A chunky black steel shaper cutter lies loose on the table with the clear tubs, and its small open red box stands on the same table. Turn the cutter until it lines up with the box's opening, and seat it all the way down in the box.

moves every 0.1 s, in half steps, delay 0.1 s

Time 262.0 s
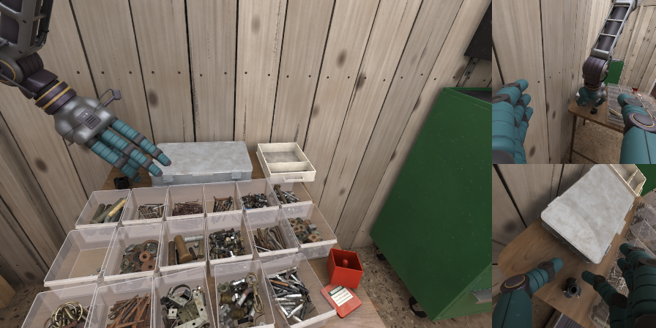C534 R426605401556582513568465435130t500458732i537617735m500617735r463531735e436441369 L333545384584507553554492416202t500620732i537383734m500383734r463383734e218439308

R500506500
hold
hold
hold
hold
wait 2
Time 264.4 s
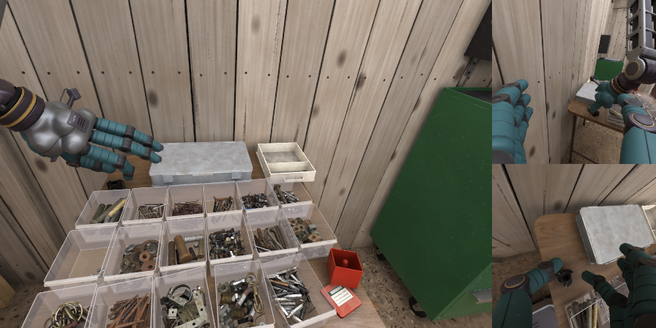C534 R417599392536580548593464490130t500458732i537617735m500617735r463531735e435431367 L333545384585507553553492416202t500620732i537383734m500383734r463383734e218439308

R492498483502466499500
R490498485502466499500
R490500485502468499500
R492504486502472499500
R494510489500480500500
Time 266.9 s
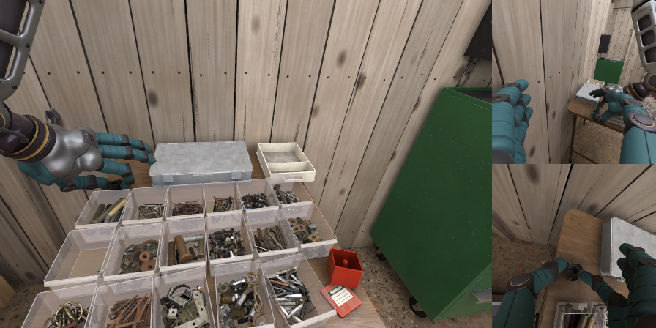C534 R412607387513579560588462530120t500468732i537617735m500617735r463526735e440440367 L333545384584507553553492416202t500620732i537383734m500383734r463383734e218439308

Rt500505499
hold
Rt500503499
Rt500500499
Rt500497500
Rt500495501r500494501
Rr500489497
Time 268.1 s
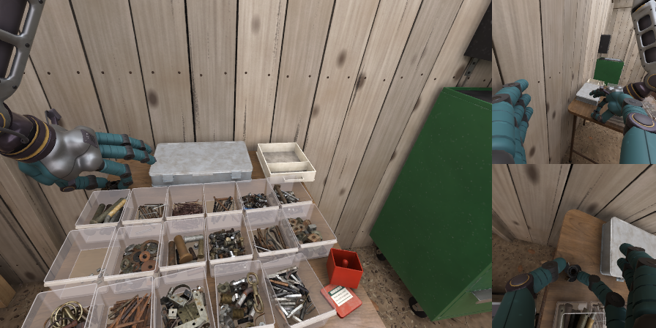C534 R412607387513579560588462530122t500466732i537617735m500617735r463518733e440439367 L333545384584507553553492416202t500620732i537383734m500383734r463383734e218439308

Rt500510498r500488495
Rt500512496
Rt500514495
hold
hold
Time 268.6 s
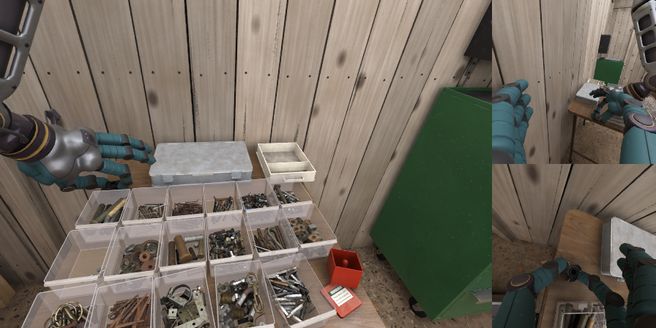C534 R412607387513579560588462530120t500469732i537617735m500617735r463518734e440440367 L333545384584507553553492416202t500620732i537383734m500383734r463383734e218439308

R502496499
R502492499
R502486499
R500478497
R500464497
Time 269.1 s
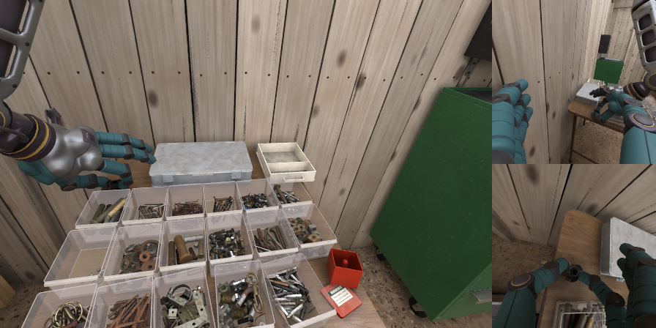C534 R412606388513579560588462530118t500471731i537617735m500617735r463520734e440439367 L333545384584507553553492416202t500620732i537383734m500383734r463383734e218439308

R500450497
R508440497
R512438493
R515448493
R512464496
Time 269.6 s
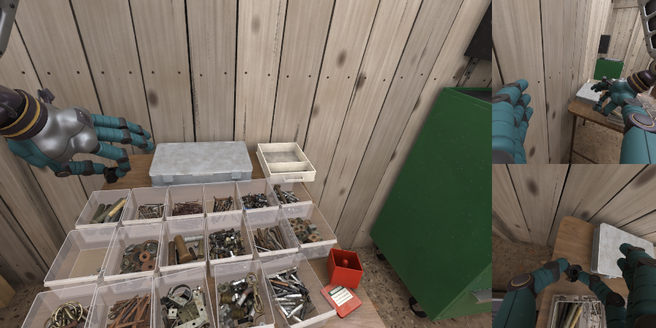C534 R413593387513579560588463530118t500471731i537617735m500617735r463520734e442425364 L333545384585507553553492416202t500620732i537383734m500383734r463383734e218439308

R508480497
hold
hold
hold
hold
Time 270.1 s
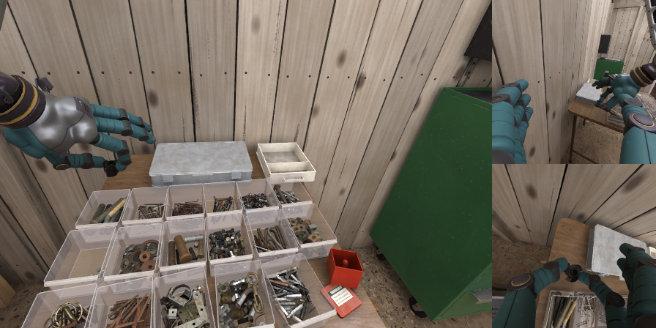C534 R415589386513579560588463530118t500471731i537617735m500617735r463520734e443420362 L333545384584507553553492416202t500620732i537383734m500383734r463383734e218439308

R509490495500498500500
R524482491
R544476485498498501500
R562474479497496500500
R581474474497494500500
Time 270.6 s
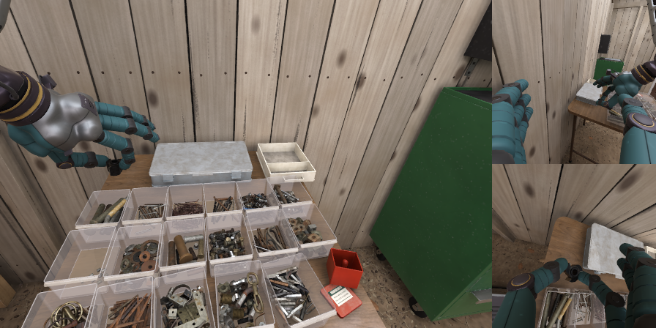C534 R420586385512579560587463531118t500471731i537617735m500617735r463520734e448416359 L333545384585507553553492416202t500620732i537383734m500383734r463383734e218439308

R595480468497494500500
R601488466497494500500
R603494466496494498500
R602496468496494498500
R602496468494494499500
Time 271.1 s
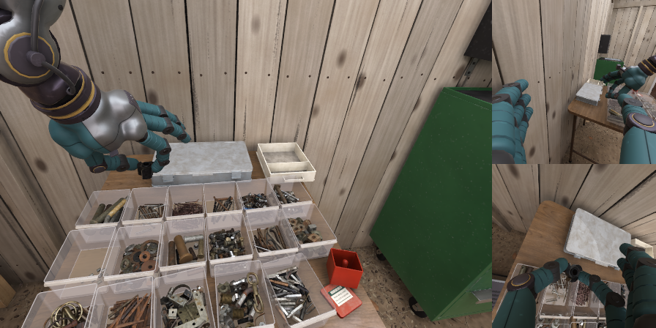C534 R445583377509581558585464538117t500471731i537617735m500617735r463520734e468407345 L333545383585507553553492416202t500620732i537383734m500383734r463383734e218439308

R602494465494496499500
R602494465496496498500
R601496466496494498500
R600494469496494498500
R601494466496496498500
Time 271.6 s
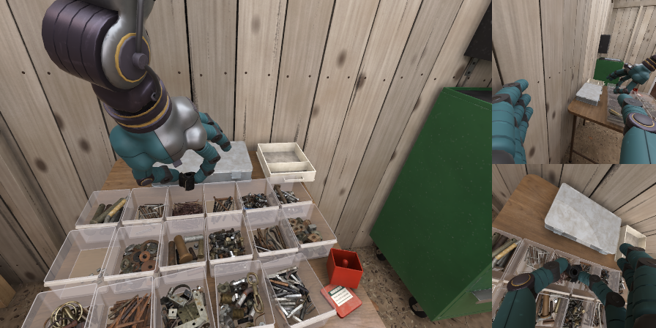C534 R472583368505583555582465545117t500471731i537617735m500617735r463520734e485401327 L333545383585507553553492416202t500620732i537383734m500383734r463383734e218439308

R601494466496496498500
R601494466496494498500
R601494466496494498500
R601494466496496498500
R599494467496496498500
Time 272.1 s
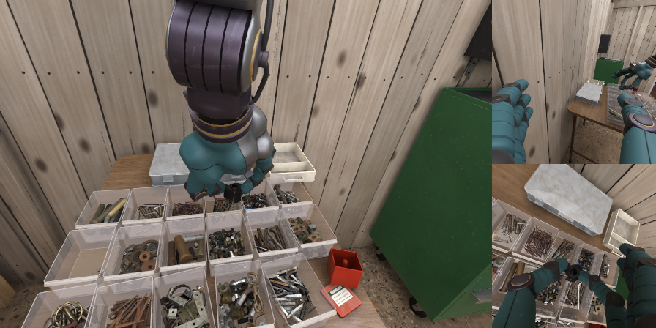C534 R500583358502586552579467552117t500471731i537617735m500617735r463520734e497397309 L333545384585507553553492416202t500620732i537383734m500383734r463383734e218439308

R598494468498494497500e528506455
R598494466498494497500e524508460
R593492467498496497500e521510468
R592492468498496497500e517512479
R581494474498496497500
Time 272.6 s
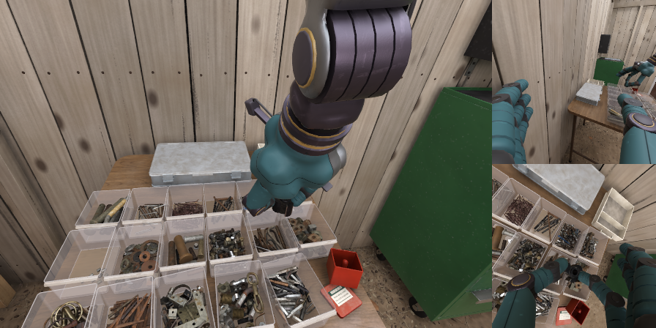C534 R527583349499588548576469558117t500471731i537617735m500617735r463520734e505398296 L333545384585507553553492416202t500620732i537383734m500383734r463383734e218439308

R567494478498496497500
R544494485498498497500
R530494489
R512494496
hold
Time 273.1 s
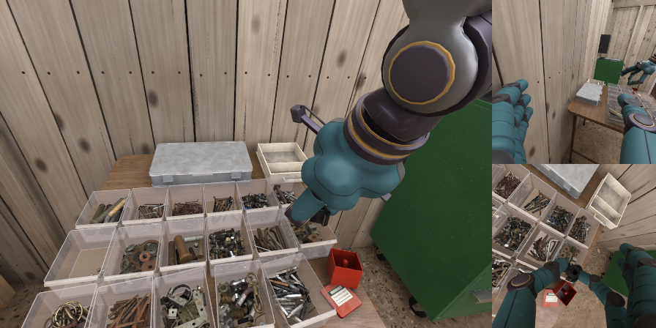C534 R543583344498589546573470561117t500471731i537617735m500617735r463520734e508401295 L333545384584507553553492416202t500620732i537383734m500383734r463383734e218439308

hold
R498494497
hold
hold
R499494498
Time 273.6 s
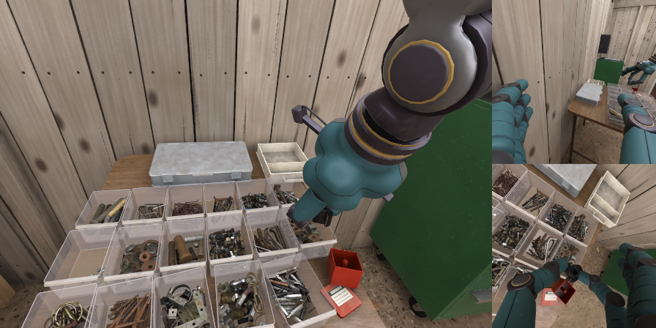C534 R544583344499589546573469560117t500471731i537617735m500617735r463520734e508401294 L333545384584507553553492416202t500620732i537383734m500383734r463383734e218439308

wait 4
R496494498
hold
hold
hold
R505496491500498500500
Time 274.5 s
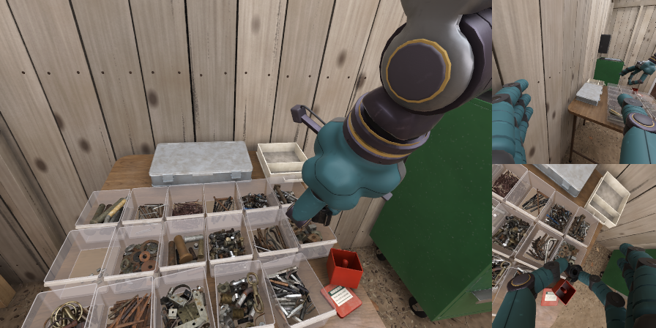C534 R543583344499589546573469561117t500471731i537617735m500617735r463520734e507401294 L333545384584507553553492416202t500620732i537383734m500383734r463383734e218439308

R513500482
R525508467498500501500
R533514458
R538516455498500501500
R537518453
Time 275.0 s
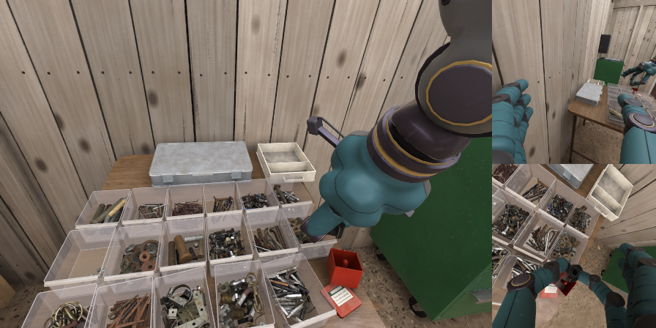C534 R550586337497589545573471562117t500471731i537617735m500617735r463520734e510404294 L333545384584507553553492416202t500620732i537383734m500383734r463383734e218439308

R530518464
R517518474499502498500
R508512484e509516493
R501506492
hold
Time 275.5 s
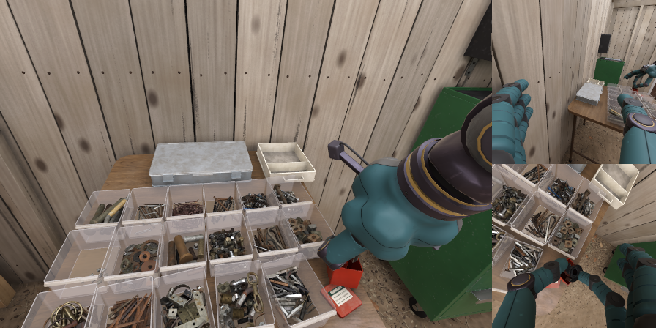C534 R556592330497589545574472562117t500471731i537617735m500617735r463520734e514411292 L333545384584507553553492416202t500620732i537383734m500383734r463383734e218439308

hold
hold
hold
R499496498
hold
hold
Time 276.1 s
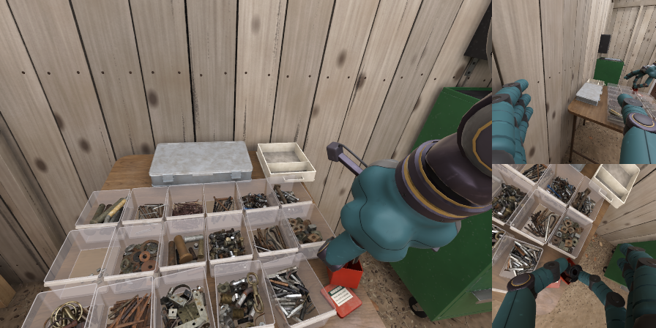C534 R556592329498590544574472561117t500471731i537617735m500617735r463520734e514412291 L333545384584507553553492416202t500620732i537383734m500383734r463383734e218439308

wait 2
R498498497
R498502497500498500500
R498504497
R499504496
R498504494
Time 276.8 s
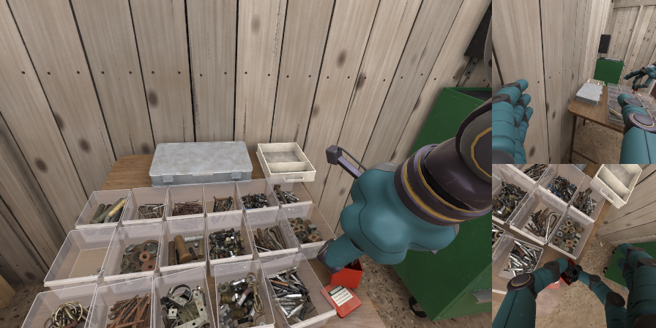C534 R555594329497590544573472562117t500471731i537617735m500617735r463520734e514413291 L333545384584507553553492416202t500620732i537383734m500383734r463383734e218439308

R496502495
R496500495
R498498497
hold
hold
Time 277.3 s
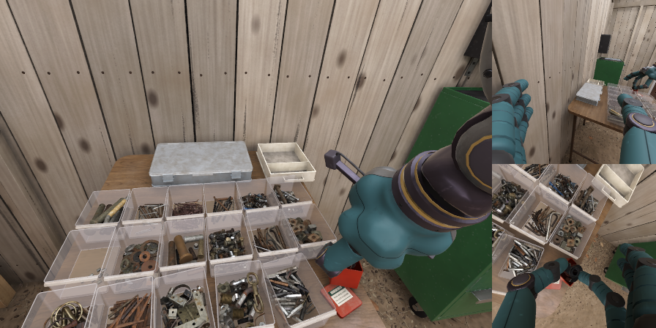C534 R555595329497590544573472562117t500472731i537617735m500617735r463520734e515414291 L333545384584507553553492416202t500620732i537383734m500383734r463383734e218439308

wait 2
Rt500495500r500506499
Rt500493500
Rt500491500r500506499
R499496498501500502500t500495500r500508500
Rt500500501r500507501
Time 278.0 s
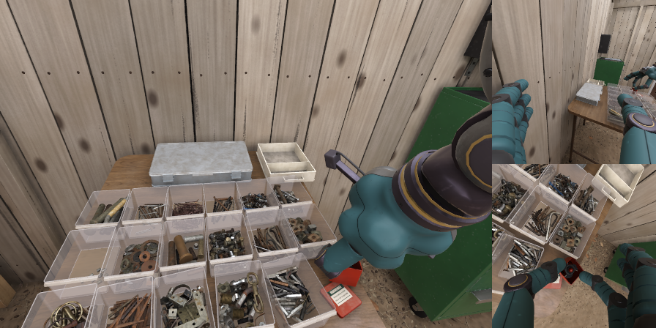C534 R555595329497590544573472562124t500465731i537617735m500617735r463526733e515414291 L333545384584507553553492416202t500620732i537383734m500383734r463383734e218439308

Rr500505501
Rr500501501
hold
Rt500501500
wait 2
R499490498
R498482501
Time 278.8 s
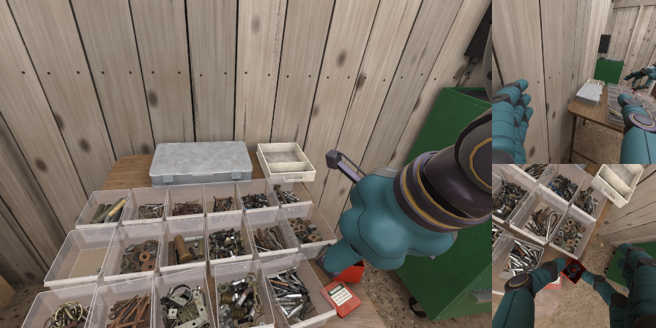C534 R555595329496589545573472562122t500466732i537617735m500617735r463531734e515415291 L333545384584507553553492416202t500620732i537383734m500383734r463383734e218439308

R498470504
R499460506
R499458506
R499464506
R500478503
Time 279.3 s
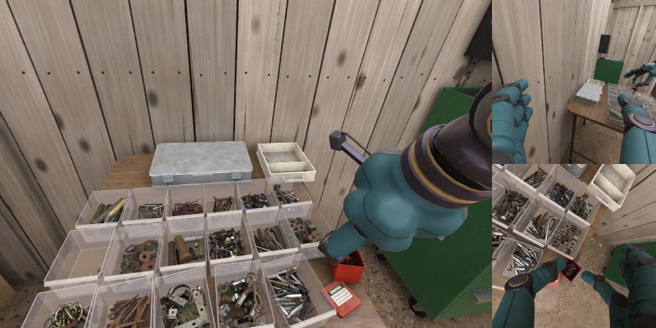C534 R555587331497589545573472562122t500466732i537617735m500617735r463531734e512408292 L333545384584507553553492416202t500620732i537383734m500383734r463383734e218439308

hold
hold
hold
hold
R498488494t500467500i500449500m500449500r500526501
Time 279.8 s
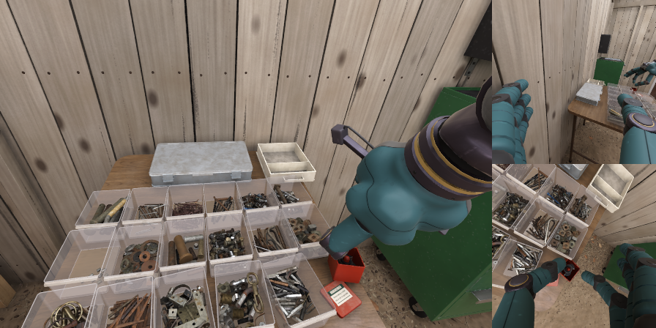C534 R556586331496589545573472562122t500466732i537617735m500617735r463531734e511407292 L333545384584507553553492416202t500620732i537383734m500383734r463383734e218439308

R500480490t500460500i500454500m500454500r500539500
R502466486t500462500i500471498m500471498r500534501
R502456483t500471499i500504498m500504498r500531499
R501450479t500477499i500515499m500515499r500524499e488466484
R501450479t500479500i500517500m500517500r500523499
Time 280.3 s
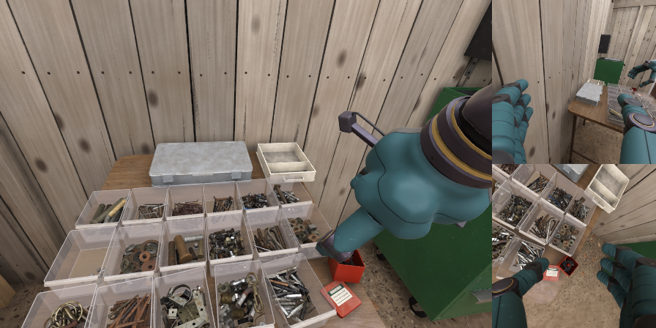C534 R556578328497589545573472562128t500422732i537578735m500578735r463575735e509402291 L333545384584507553553492416202t500620732i537383734m500383734r463383734e218439308

R502450480t500481500i500518500m500518500r500520500
R501454482t500480500i500517500m500517500r500517500
R500464484t500481500i500514500m500514500r500518500
R501476489t500483501i500518500m500518500r500516500
Rt500487500r500509500
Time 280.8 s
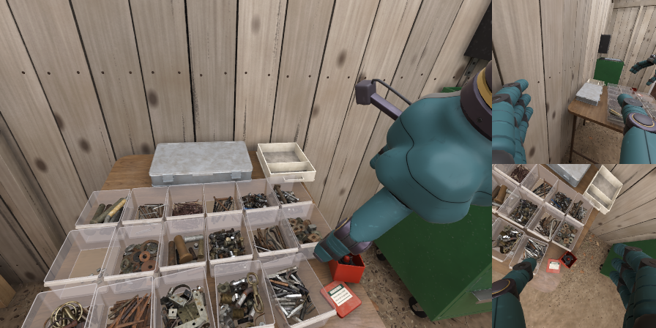C534 R557567323497589545573472562184t500392732i537605735m500605735r463607735e505393287 L333545384584507553553492416202t500620732i537383734m500383734r463383734e218439308

R499494498i500509500m500509500r500507500
Rt500495499
hold
hold
hold
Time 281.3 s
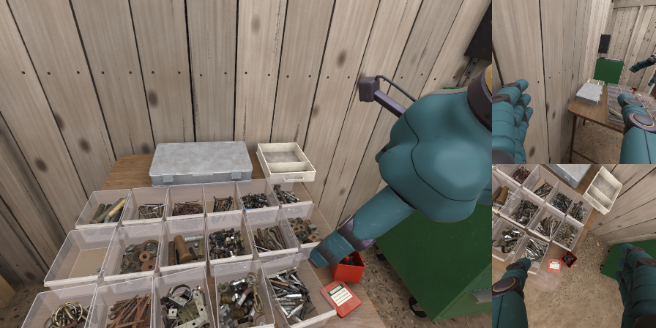C534 R557567323496589545573472562202t500381732i537617735m500617735r463617735e505392287 L333545384584507553553492416202t500620732i537383734m500383734r463383734e218439308

hold
hold
hold
hold
hold
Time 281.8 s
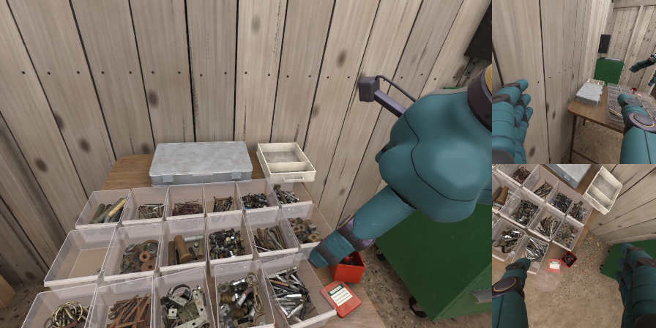C534 R557567323496589545573472562202t500380732i537617735m500617735r463617735e505392287 L333545384584507553553492416202t500620732i537383734m500383734r463383734e218439308

hold
hold
hold
hold
hold
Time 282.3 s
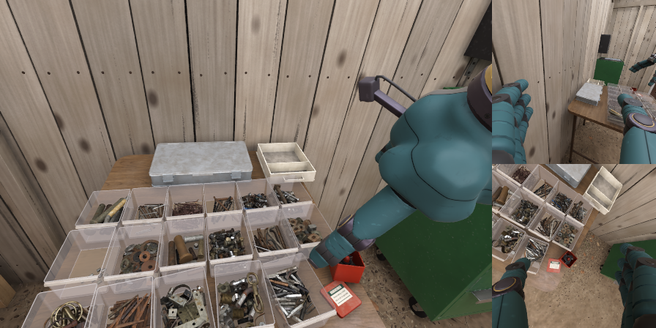C534 R557567323496589545573472562202t500380732i537617735m500617735r463617735e505392287 L333545384584507553553492416202t500620732i537383734m500383734r463383734e218439308

done
